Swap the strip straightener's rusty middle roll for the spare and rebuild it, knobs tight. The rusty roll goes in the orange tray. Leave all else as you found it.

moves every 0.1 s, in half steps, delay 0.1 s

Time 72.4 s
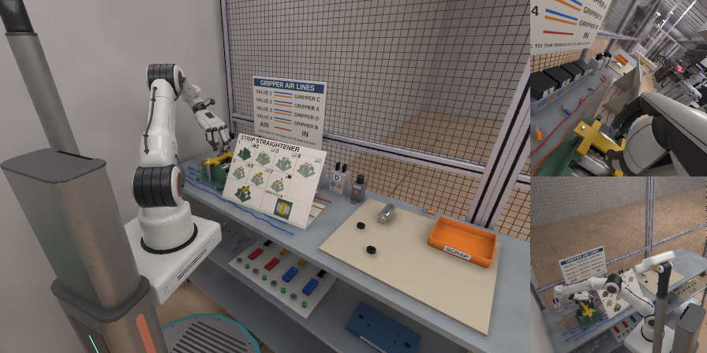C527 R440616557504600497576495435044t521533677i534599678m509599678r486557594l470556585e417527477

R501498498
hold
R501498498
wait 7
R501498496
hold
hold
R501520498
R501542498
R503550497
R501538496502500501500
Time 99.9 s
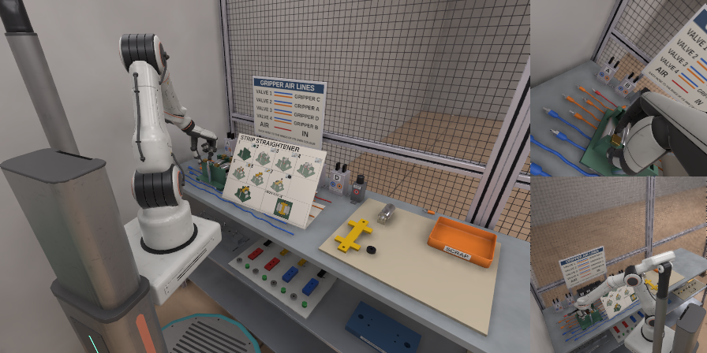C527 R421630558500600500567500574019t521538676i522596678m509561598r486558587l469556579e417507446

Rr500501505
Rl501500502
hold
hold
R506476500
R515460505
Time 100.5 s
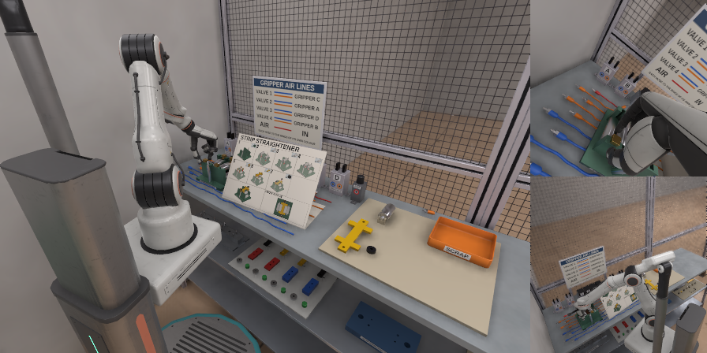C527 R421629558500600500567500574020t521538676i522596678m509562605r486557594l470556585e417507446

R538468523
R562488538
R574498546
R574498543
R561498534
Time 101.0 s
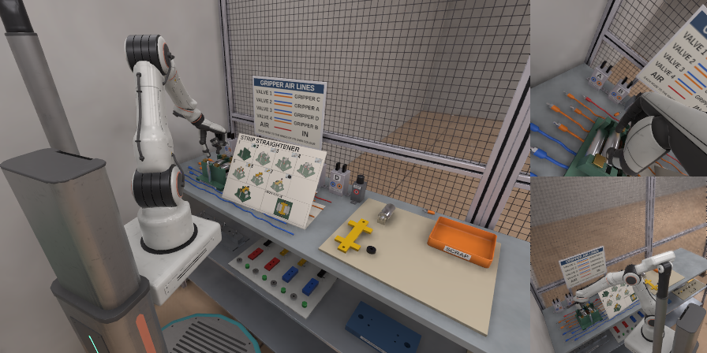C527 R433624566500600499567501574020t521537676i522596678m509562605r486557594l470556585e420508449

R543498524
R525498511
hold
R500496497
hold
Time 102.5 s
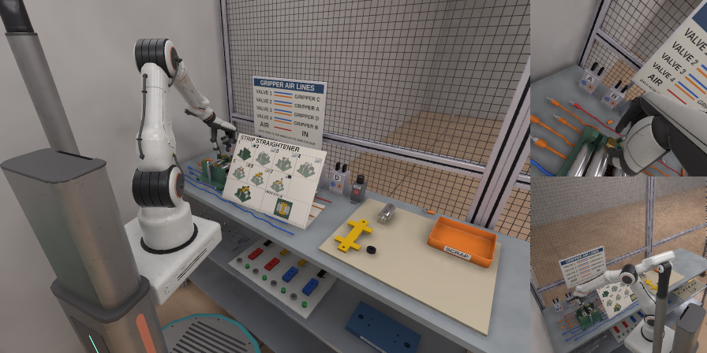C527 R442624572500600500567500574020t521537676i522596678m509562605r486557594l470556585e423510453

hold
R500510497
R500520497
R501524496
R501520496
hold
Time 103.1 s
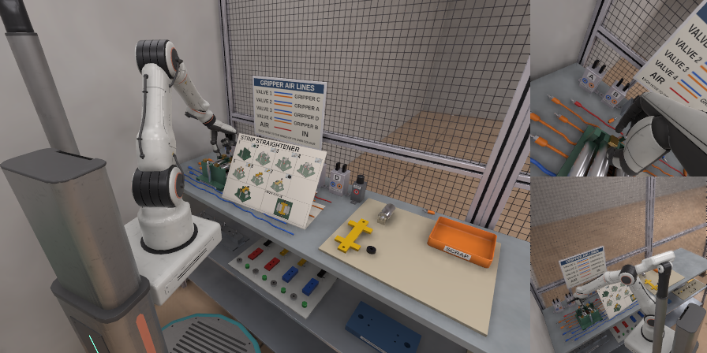C527 R442627572500600500567500574020t521537676i522596678m509562605r486557594l470556585e423511455

R501500498
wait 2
Rt500502500i500498500
Rt500504500i500496500
Rt500504500
Rt500504500i500496500
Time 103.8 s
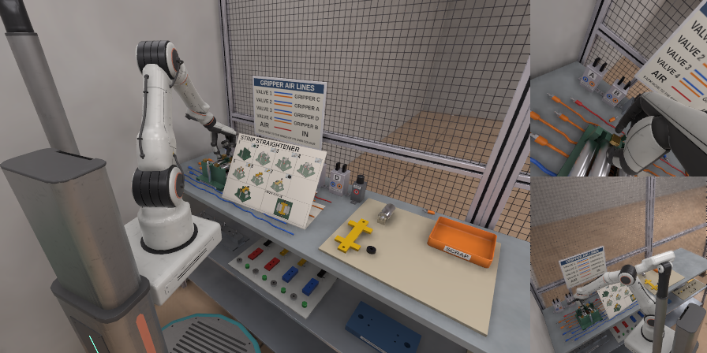C527 R442629572500600500567500574017t521539676i522594678m509562605r486557594l470556585e423511456

Rt500503500i500496500
Rt500503500i500496500
Rt500503500i500495500
Rt500503500i500495500
Rt500503500i500495500
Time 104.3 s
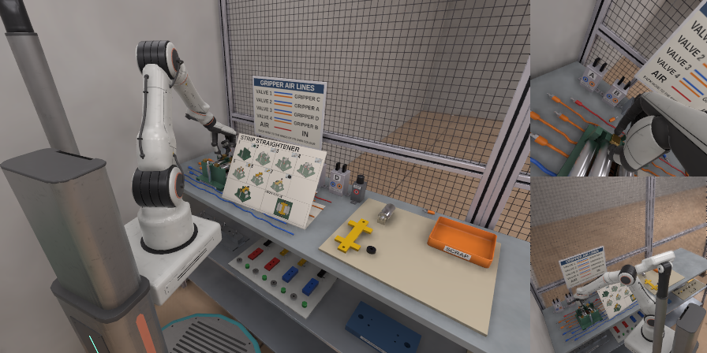C527 R442629572500600500567500574009t522544676i522588678m509562605r486557594l470556585e423511456

Rt500503500i501495500
Rt500504500i501495500
Rt499500500i500498500
Rt500506498i501493497m500500499r500500498l500500498
Rt501512496i502486495m500499495r500500496l500500496
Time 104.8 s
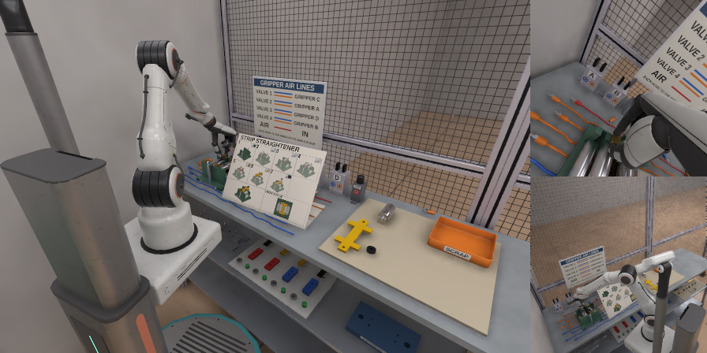C527 R442629572500600500567500574004t522547677i523584679m509562605r486557594l470556585e423511456

Rt502517495i503483494r500500496l501500496
Rm500500495r500500496l501501496
Rm500500495r500500496l501501496
Rr500500496
Rm500500496r500501496l500501497
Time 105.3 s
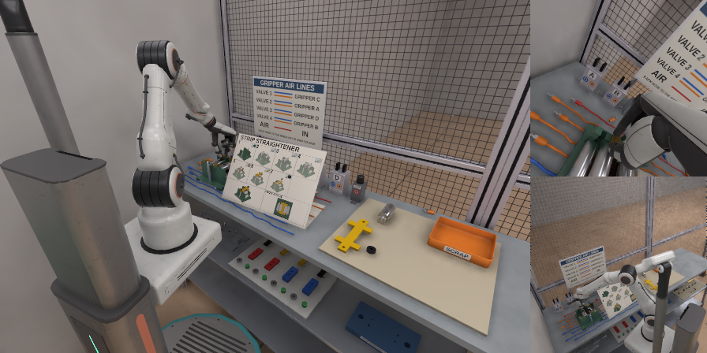C527 R442629572500600500567500574002t522548676i523582678m509562599r486557588l470556579e423511456

R500496497m500500496r499501496l500501497
R500484497
R500472497m500500496r499501496l500501497
R500470497
R497476500498500499500t502516495m500501497r500502497l500501498
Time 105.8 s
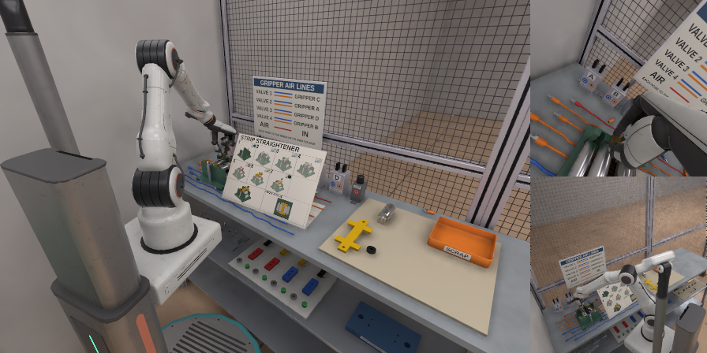C527 R442626572500600500567500574002t522549676i523582678m509562593r486558583l469558575e423510454

R484486512491500489500
R470494522483500480500m500502498r500502499l500501499
R463502524480500477500
R466506521483500483500
R481510510491500489500
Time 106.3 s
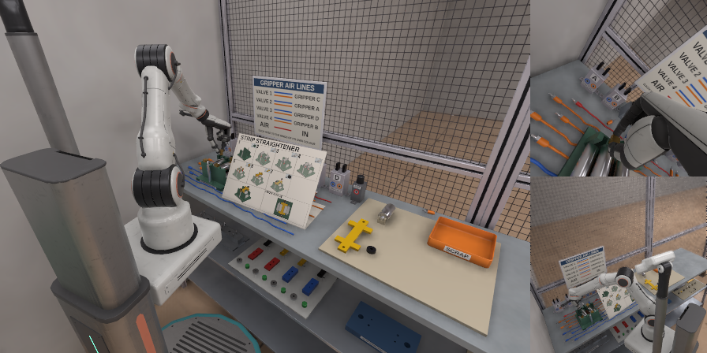C527 R437623576512599490567500574003t522549676i523582678m509564590r486560580l469560572e418514461

R496510502
R501506498
R497502500
R496500502
R497498500503500503500
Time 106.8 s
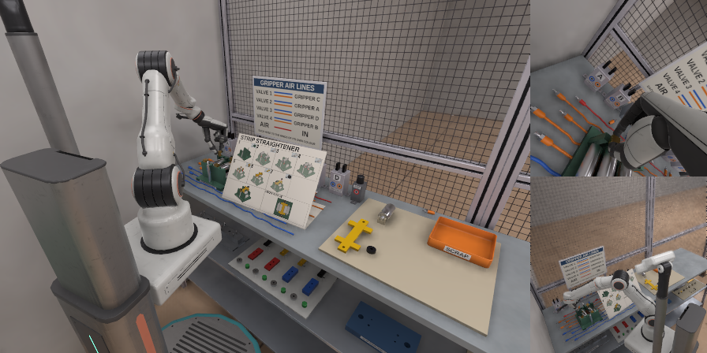C527 R435626577516598485567500574003t522549676i523582678m509564589r486560580l469560572e416518466

R505496497511500512500
R514496493520500523500
R519496490525500527500
R516496490523500525500
R511496494514500515500
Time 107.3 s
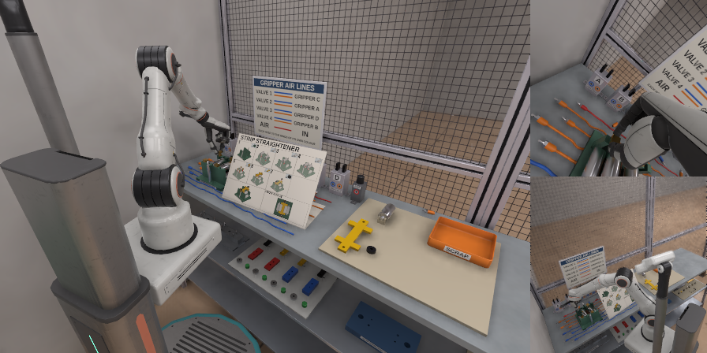C527 R436626578503600497567500574003t522549676i523582678m509564589r486560580l469560572e420514460

R505498497
R501500498497500497500
R501502498492500493500
R501502498
R500502497
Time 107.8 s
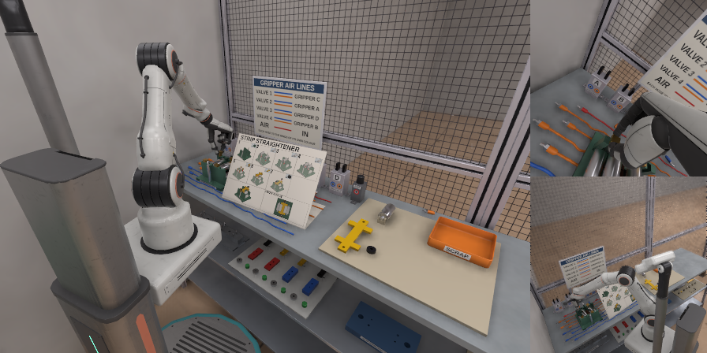C527 R437626577499600500567500574003t522549676i523582678m509564589r486560580l469560572e421513458

hold
hold
hold
R501502496
R501508496
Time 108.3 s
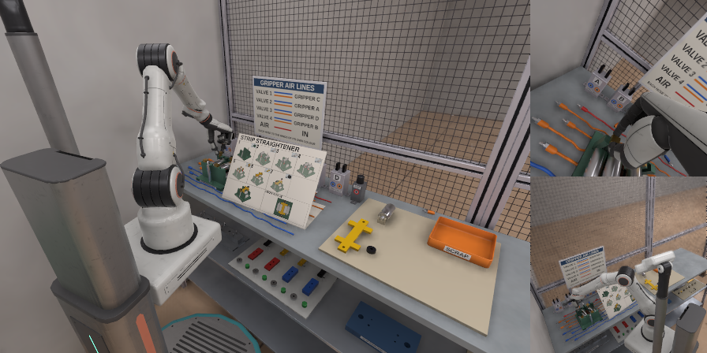C527 R437627577500600500567500574003t522549676i523582678m509564589r486560580l469560572e421513459

R501510496
R500506497
R500502497
hold
hold
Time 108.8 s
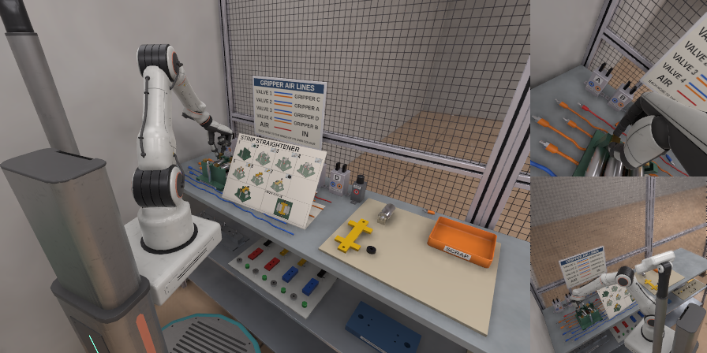C527 R437629577500600500567500574003t522549676i523582678m509564589r486560580l469560572e421513460

Rt501508498i501492498
Rt500499500i500499500
Ri500501500
Rt500498500i500501500
Rt500498500i500502500
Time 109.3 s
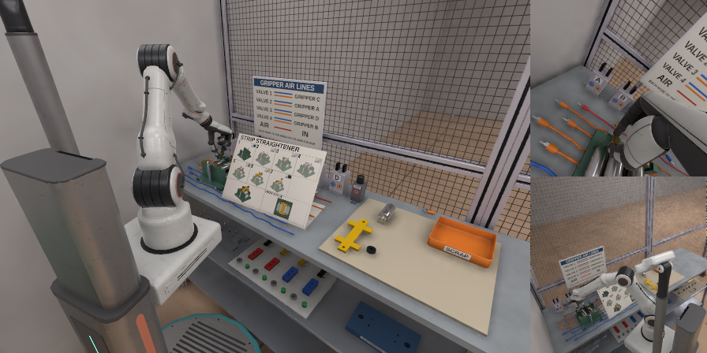C527 R437629577500600500567500574006t522547676i523584678m509564589r486560580l469560572e421513460

Rt500498500i499503500
Rt500492500i499511499m500498504r500500504l501497503
R503498497t500492500m500499505r500498505l500498504
Ri499508500m499498511r500496506l501497508
Rm499501507r500498508l500500505
Rm500500504r500500506l501499503
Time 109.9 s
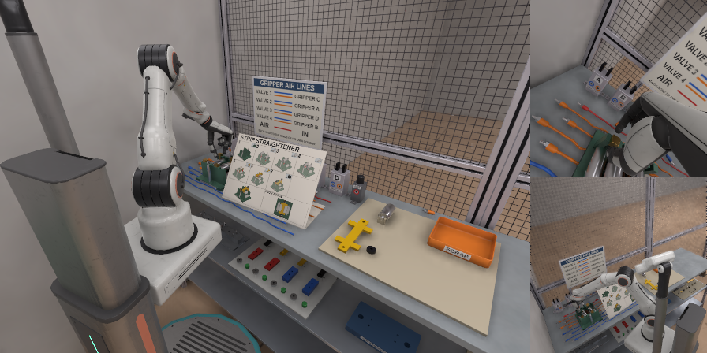C527 R437629577500600500567500574019t521538676i522595678m509562595r486558585l469557577e421513460

Rm500500503r500500506l501500502
Rm500500503r500500503l501500502
Rr500500503l500500502
Rm500500503l500500502
R500486497m500500503r500500501l500500502
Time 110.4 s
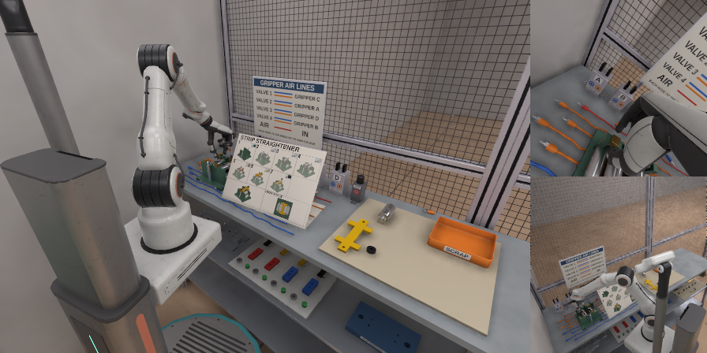C527 R437629577500600500567500574021t521537676i522596678m509562602r486557593l469556582e421513460

R500464497m500500503l501500502
R504450495500500497500l501499501
R509446489498500496500l501499501
R522460477492500493500
R545480460486500485500
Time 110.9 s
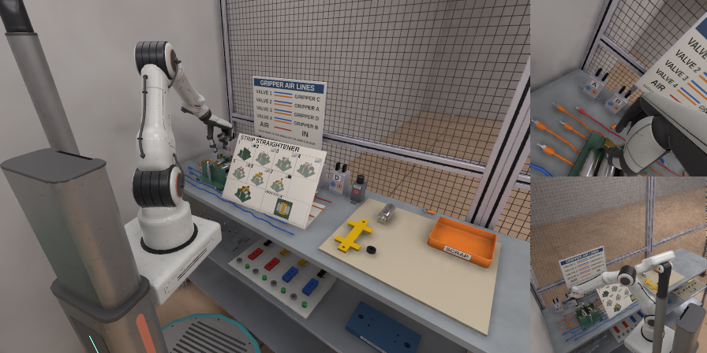C527 R438620576501600500567499574020t521537676i522596678m509562605r486557594l470556584e421511456

R560498446482500481500
R561504442482500481500
R549514453485500484500
R528530474491500489500
R510532488
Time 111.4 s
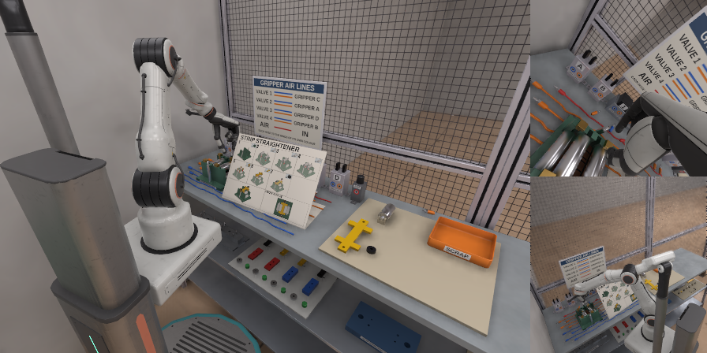C527 R452619564516598486567500574020t522537676i522596678m509562605r486557594l470555584e422509452

hold
R501500496
hold
hold
hold
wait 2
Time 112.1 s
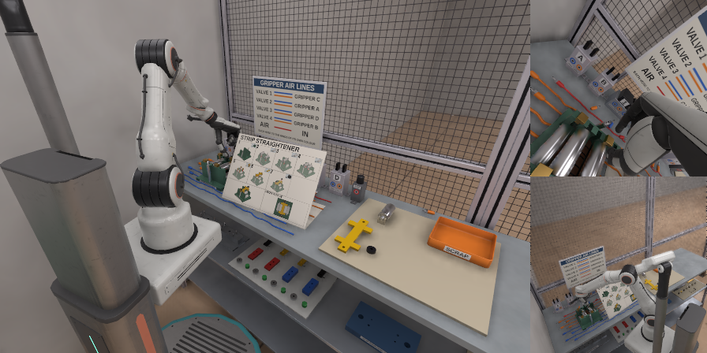C527 R453624562518597484567500574020t522537676i522596678m509562605r486557594l470555584e423510454

R501510498
R500520500
R498524499
R498520499
R500512497
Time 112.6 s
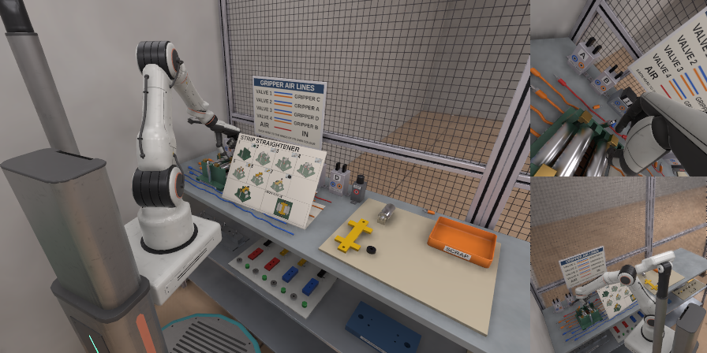C527 R453628563518597484567500574020t522537676i522596678m509562605r486557594l470555584e422511456

hold
hold
hold
Rt500504501i500494500
hold
Rt500504500i500494500
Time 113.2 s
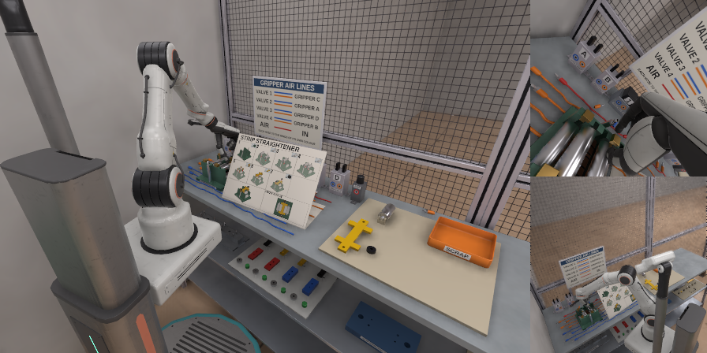C527 R453629563518597484567500574018t522539677i522594678m509562605r486557594l470555584e422512457

Rt499506500i500494500
Rt499506500i500494500
Rt500505500i501494500
Rt500506500i501493500
Rt500506500i501493500
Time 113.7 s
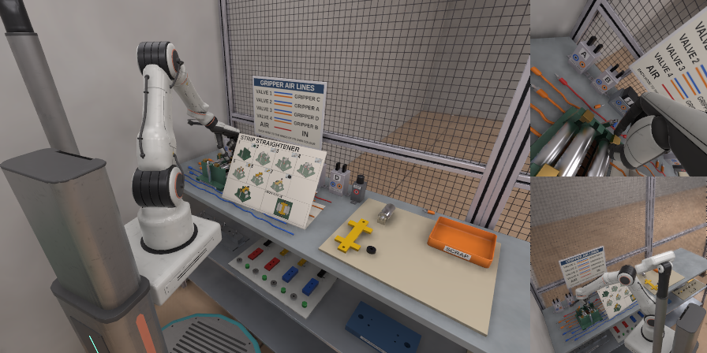C527 R453629563518597484567500574006t521546677i522585679m509562605r486557594l470555584e422512457

Rt500506499i500499499
Rt500507498i501492497m500500499r500500499l500500499
Rt501513496i502485495m500500496r500500496l500501497
Rt501517494i503479493l501501496
Rm500500495r500500496l501501496
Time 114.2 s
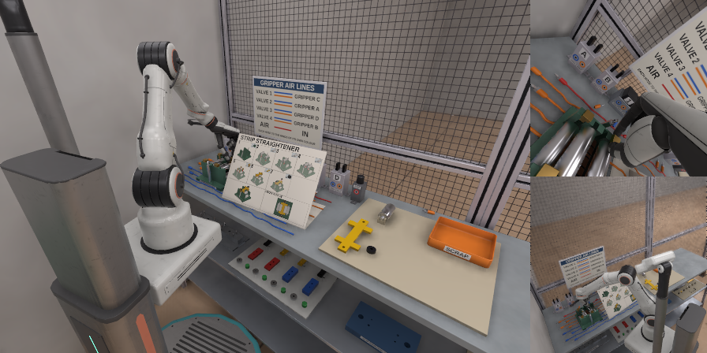C527 R453629563518597484567500574002t521549677i522583679m509562603r486557592l470556582e422512457

Rt501518494i503480493m500500496r500500496l501501496
Rm500500496r500500496
Rm500500496r500501496l500501497
Rm500500496r500501496l500501497
R500492497m500500496r499501496l500501497
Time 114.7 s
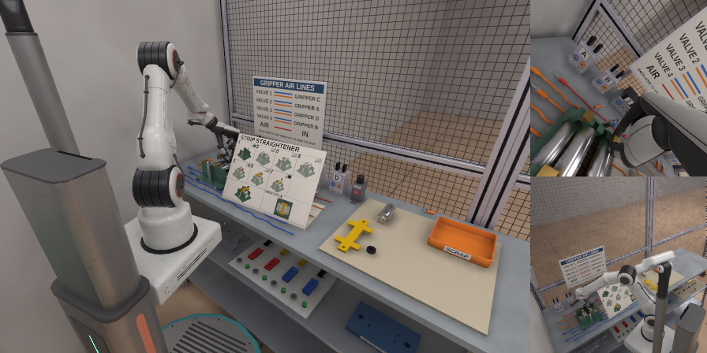C527 R453629563518597484567500574002t521549677i522582679m509563597r486558586l470558577e422512457

R500478497m500500496r499501496l500501497
R501470496m500500496r499501497l500501497
R501470496m500500496r500502497
R511480491
R526488480m500501498r500502499
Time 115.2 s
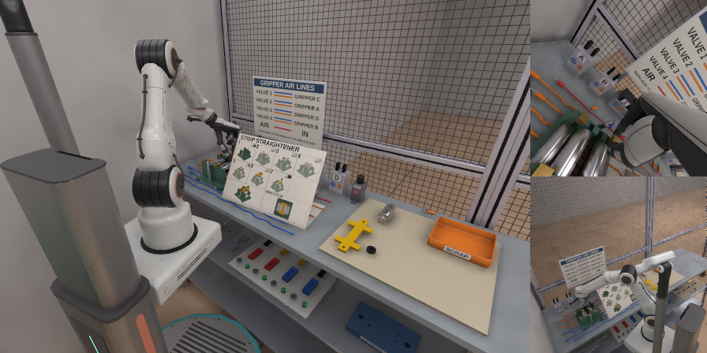C527 R453624562518597484567500574002t521549677i522582679m509563591r486559580l469559573e422510454

R529494472494500495500
R521498479485500484500
R504504490481500479500
R492508501481500479500
R490508502488500484500
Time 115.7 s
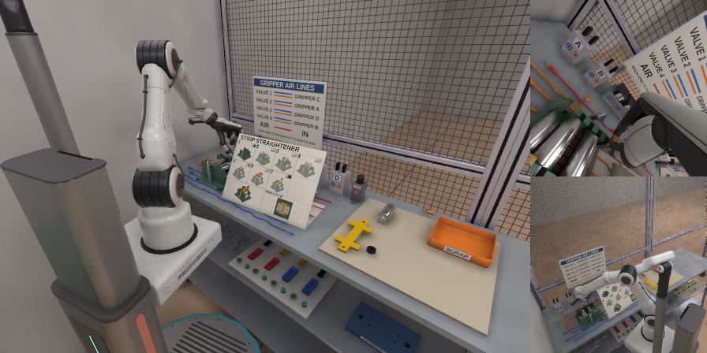C527 R458624558528593474567500574003t521549677i522582679m510564589r486560580l469559572e422511455

R494510500494500492500
R498508499
R498506499
R496500502
R496498502
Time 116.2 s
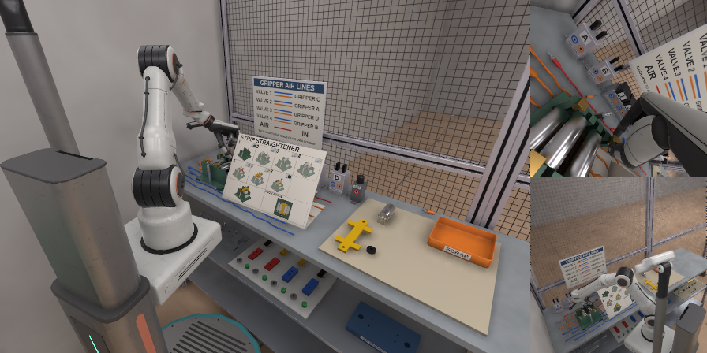C527 R457626558533590470567500574003t521549677i522582679m510564589r486560580l469559572e420514461

R501498498505500507500
R510494495517500517500
R516494490523500525500
R518494489525500527500
R514496493519500521500
